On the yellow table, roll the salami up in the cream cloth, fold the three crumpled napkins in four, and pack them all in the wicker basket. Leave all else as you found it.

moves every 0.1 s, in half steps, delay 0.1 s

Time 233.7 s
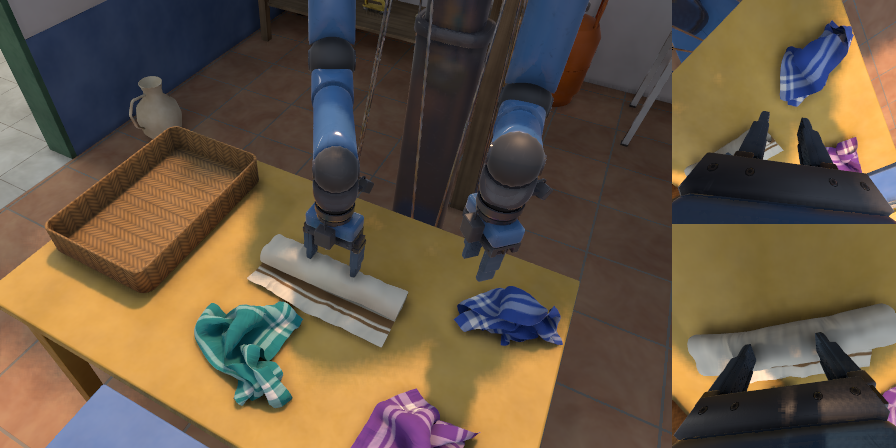C547 R501692405500600499588500452084e500629486 L563669385500600500528500404041e591633456

R498502493
R495504488
R490504483
R487504480
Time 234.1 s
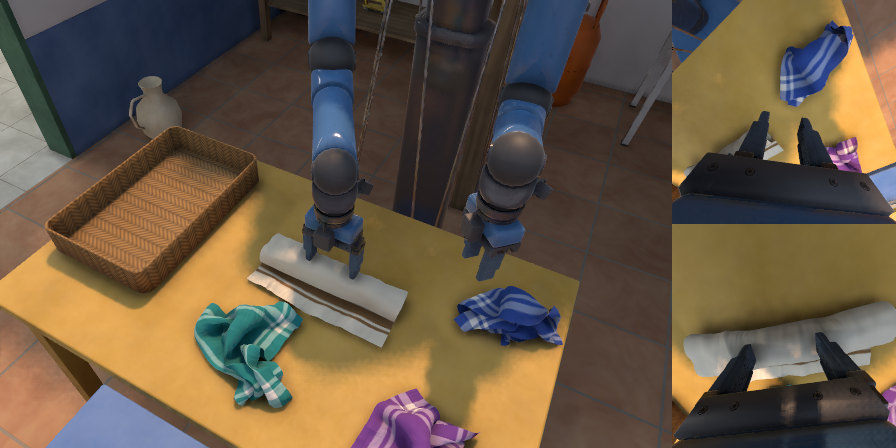C547 R501692404500600499588500452084e500628483 L563669385500600500528500404041e591633456

R485504477
R486504476
R486504474
R486504476
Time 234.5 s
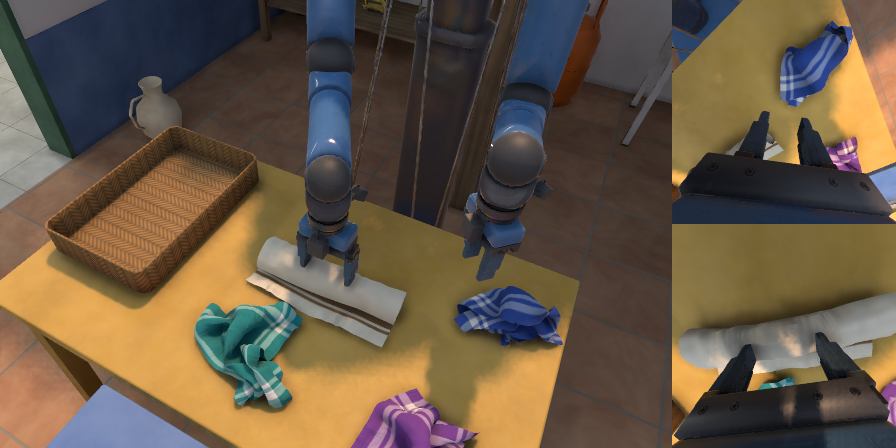C547 R498692399500600500588500452084e499626478 L563669385500600500528500404041e591633456

R486504476
R486504476
R486504474
R486504474
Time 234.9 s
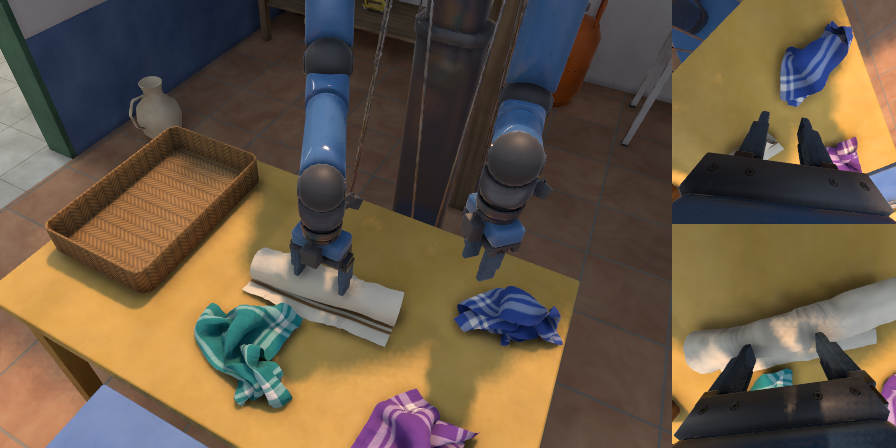C547 R495692394500600500588500452084e498623472 L563669385500600500528500404041e591633456

R486504476
R487504478
R489504480
R491502487
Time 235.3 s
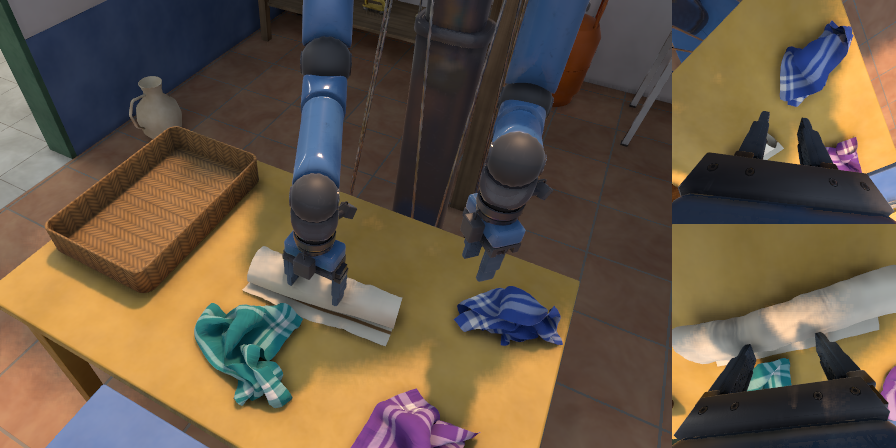C547 R492692388499600500588500452084e497620466 L563669385500600500528500404041e591633456

R495500495
hold
hold
hold
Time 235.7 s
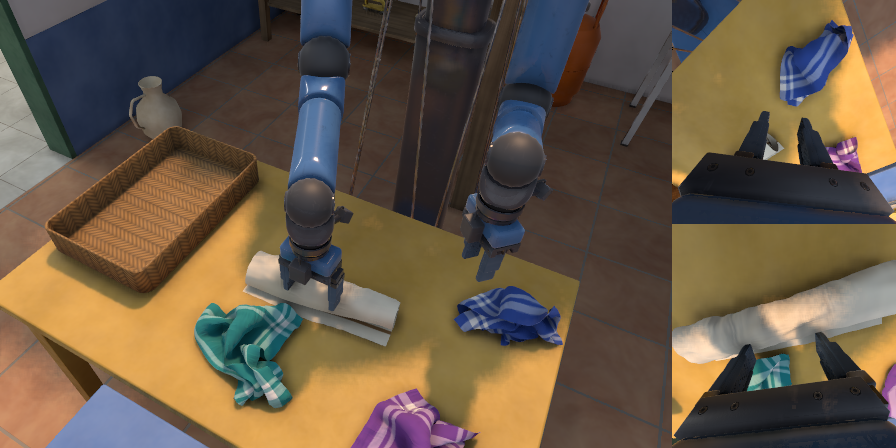C547 R491692387500600499588500452084e496619466 L563669385500600500528500404041e591633456

hold
R503486503501498498500
R507472506502496499500
R513478514500494500500
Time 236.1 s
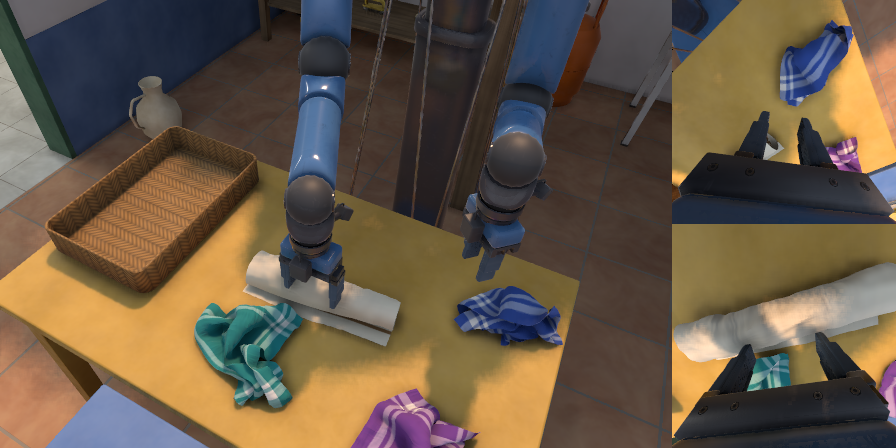C547 R492689388500600500589500453084e496620467 L563669385500600500528500404041e591633456

R519490524500494500500
R520498532500494500500
R520500532500494500500
R518510527500494500500
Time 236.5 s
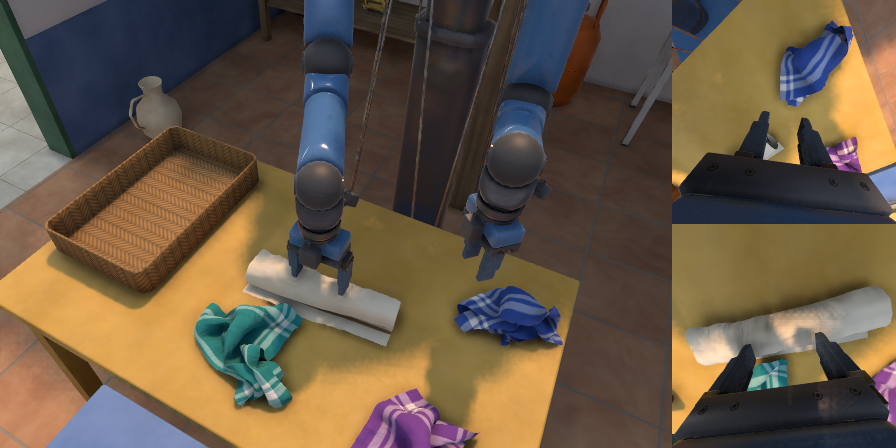C547 R496688394500600500591500458084e498624474 L563669385500600500528500404041e591633456

R513516520500494500500
R507512512
hold
hold
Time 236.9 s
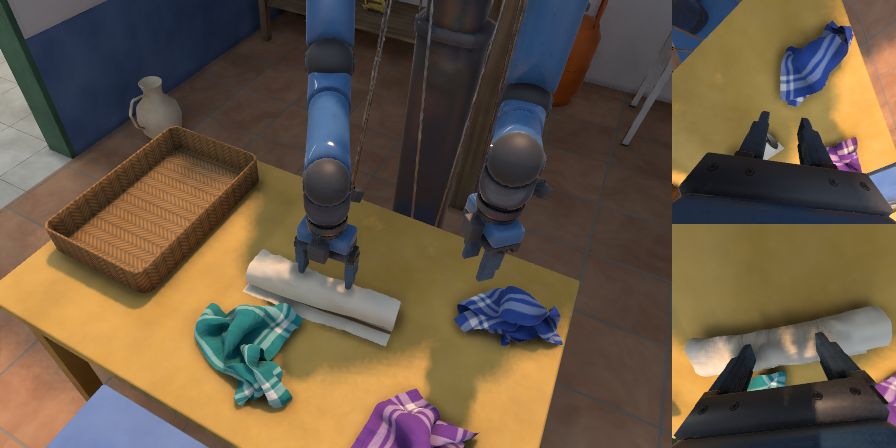C547 R498691396500600500592500460084e499625476 L563669385500600500528500404041e591633456

R500500500
R500502500
hold
hold
R500502500
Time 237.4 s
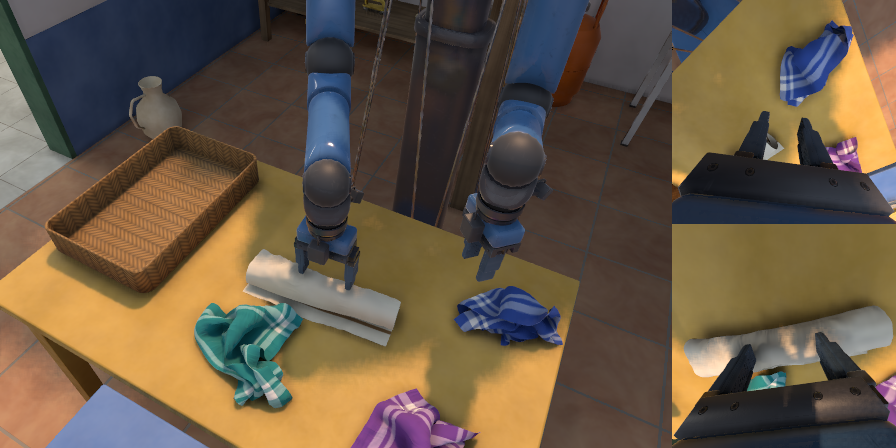C547 R498691396500600500592500460084e499625476 L563669385500600500528500404041e591633456

R499502496
R496502491
R491500485
R491502481
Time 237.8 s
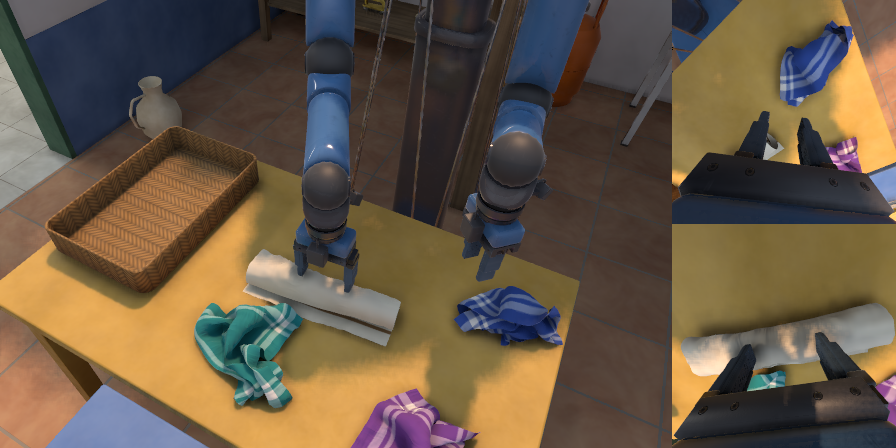C547 R497691395500600500592500460084e498624474 L563669385500600500528500404041e591633456

R491504479
R490504477
R490504477
R490504477
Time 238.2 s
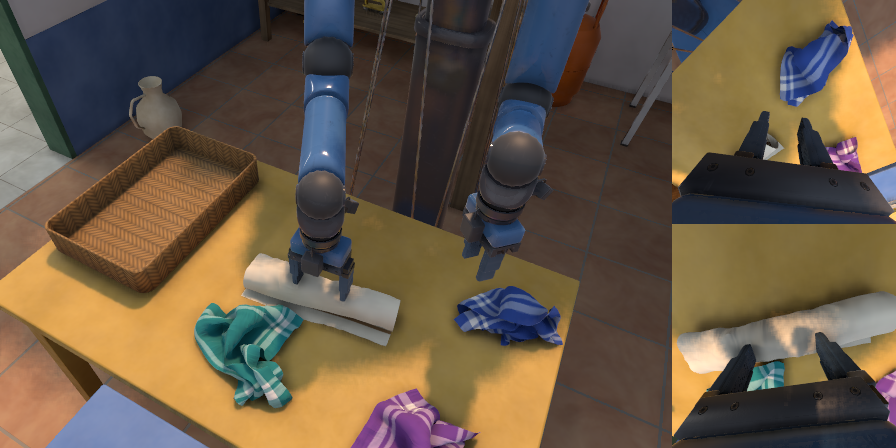C547 R495692390500600500592500460084e498621468 L563669385500600500528500404041e591633456

R490504477
R490504477
R490506477
R490506477
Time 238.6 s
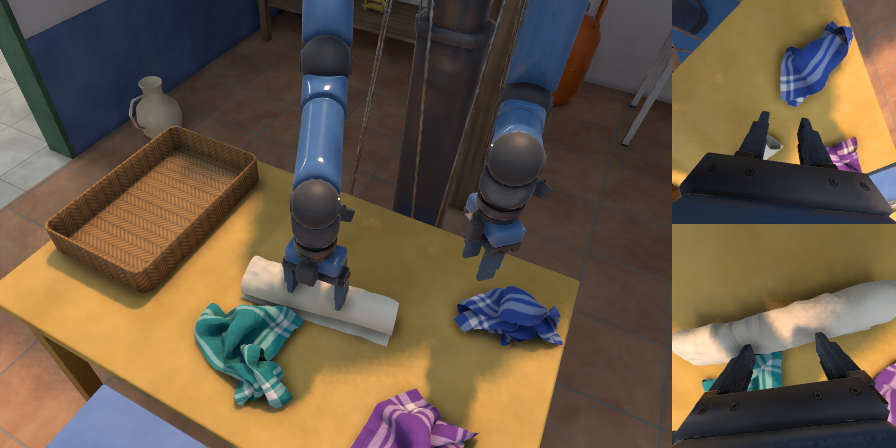C547 R493692384500600500592500460084e497617462 L563669385500600500528500404041e591633456

R489506479
R489502479
R491500481
R494500484
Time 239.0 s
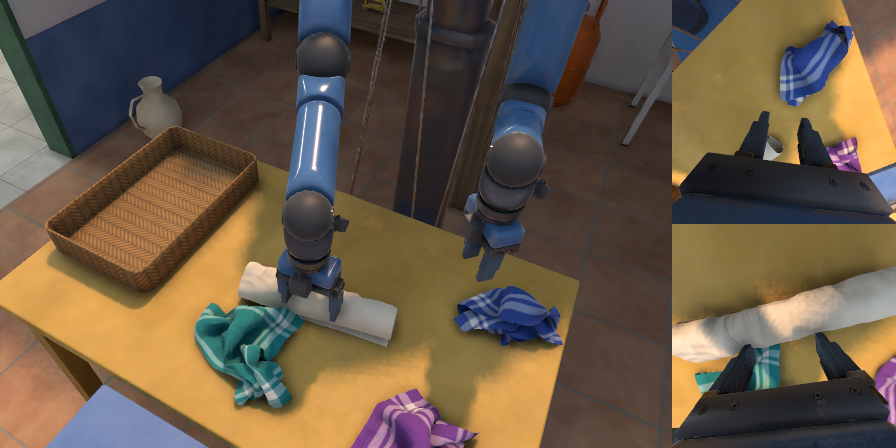C547 R490692379500600500592500460084e496613456 L563669385500600500528500404041e591633456

R496502491
hold
hold
hold
R493490494498500501496
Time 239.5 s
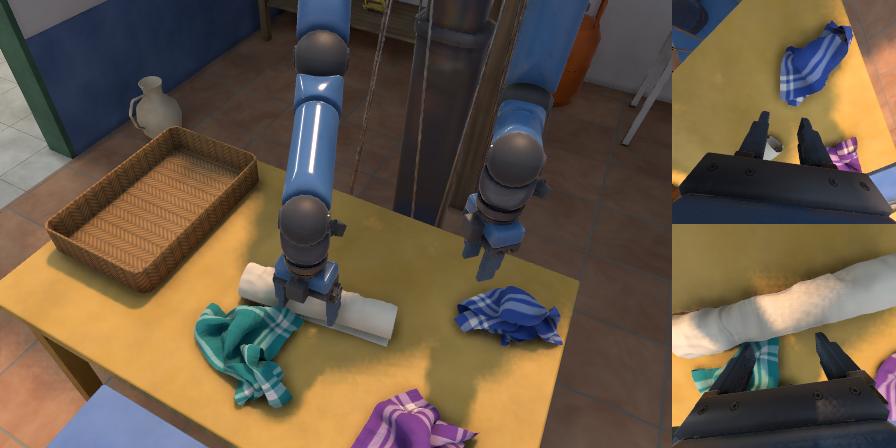C547 R490693378500600500592500460084e495611455 L563669385500600500528500404041e591633456

R487480488495502503500
R483480487493502504500
R482486489493502504500
R481494493493502504496
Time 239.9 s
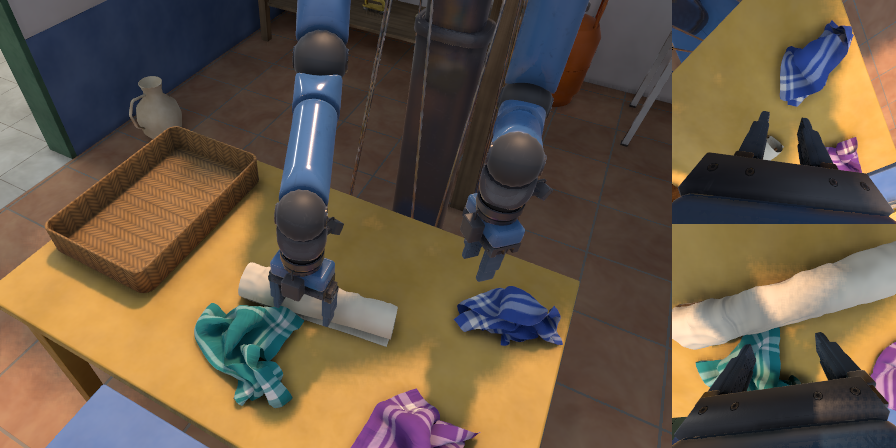C547 R487689376498600496591500459080e494612456 L563669385500600500528500404041e591633456

R483498495491502504500
R486500496490502506496
R490500497492502506500
R494498500495502503496
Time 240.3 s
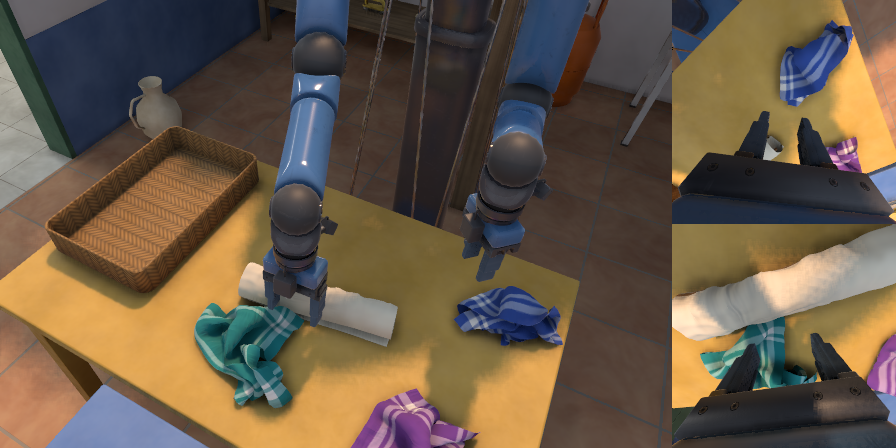C547 R484689375494599489591501458072e494615459 L563669385500600500528500404041e591633456

hold
R500500500500500500496
hold
R500500500500500500496
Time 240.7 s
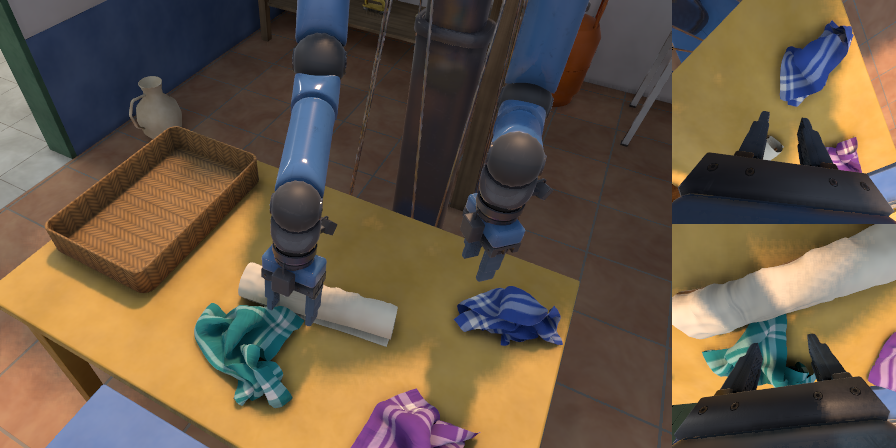C547 R483689375493599488590501457064e494615460 L563669385500600500528500404041e591633456

hold
R500500500500500500496
hold
R500498500500500500496
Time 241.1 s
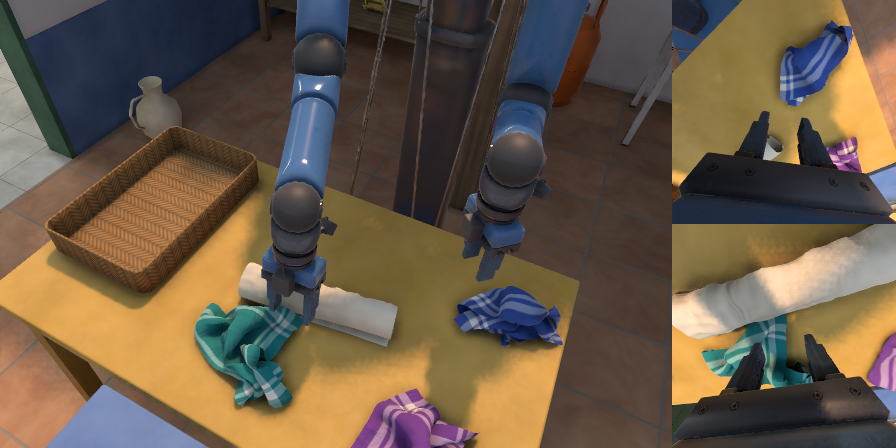C547 R483689375493599488590501457056e494615460 L563669385500600500528500404041e591633456

hold
R501500502500500500496
hold
R500500500500500500496
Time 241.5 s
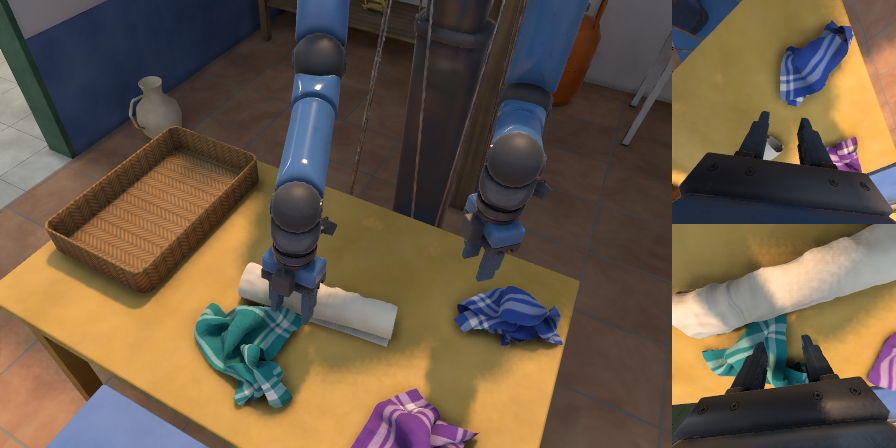C547 R483689375493599488590501457048e494615460 L563669385500600500528500404041e591633456

hold
R500500500500500500496
hold
R500498500500500500494
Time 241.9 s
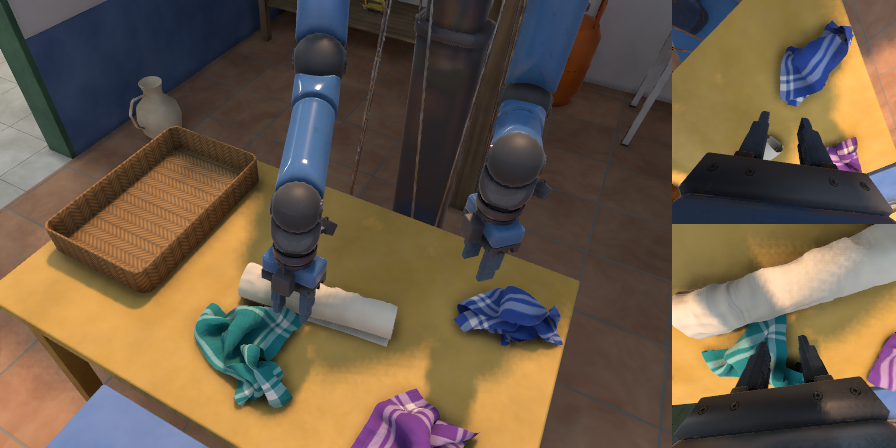C547 R483689375493599488590501457040e494615460 L563669385500600500528500404041e591633456

R500506500
R498516501500502500500
R498526501501504498500
R498532501501504498500
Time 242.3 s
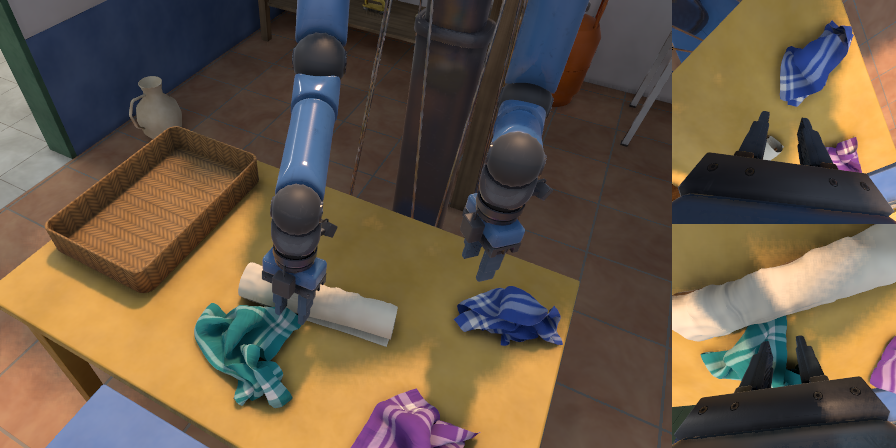C547 R483691375493599488590501456034e494614459 L563669385500600500528500404041e591633456

R498534499500504500500
R496536499500504500497
R498532501
R498524501501504498500
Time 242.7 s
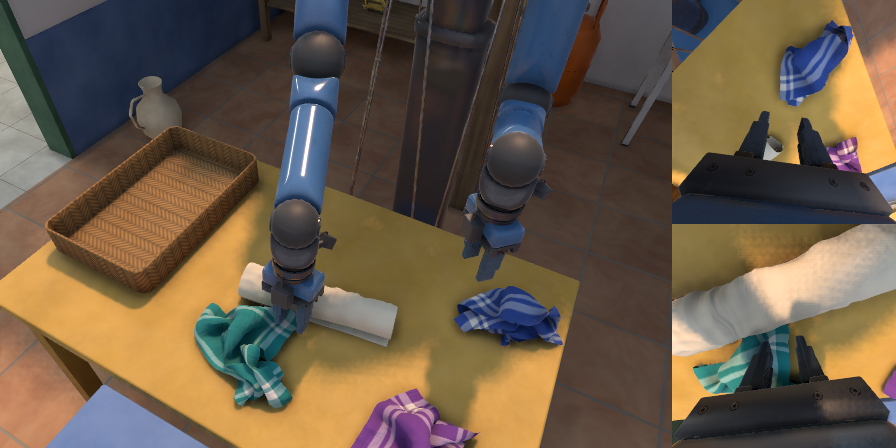C547 R482699375494599489589500453034e493611455 L563669385500600500528500404041e591633456

R500516500
hold
R499500502
hold
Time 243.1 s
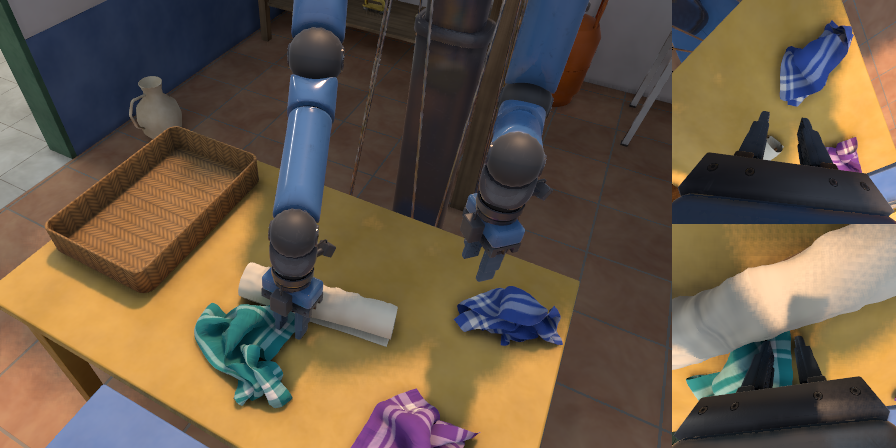C547 R482702375494599489588500452031e493610453 L563669385500600500528500404041e591633456

hold
hold
hold
R500502500
R500506500
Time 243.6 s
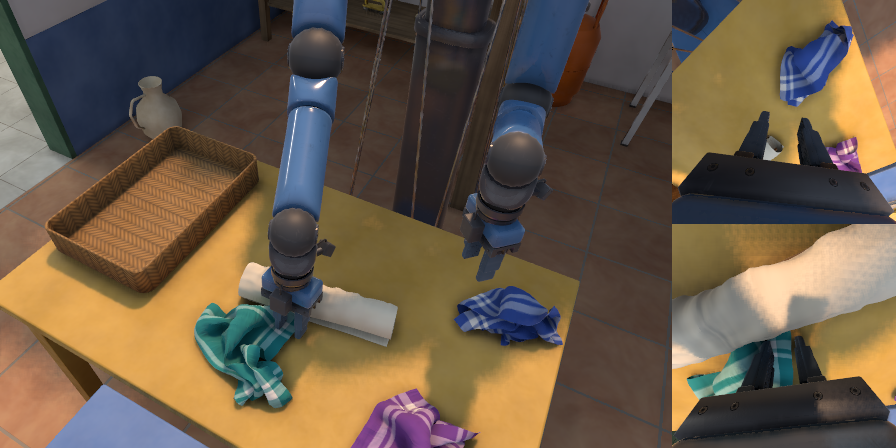C547 R482702375494599489588500452031e493610453 L563669385500600500528500404041e591633456

R501506498
R501504498
R500504500
R499504502500500500493
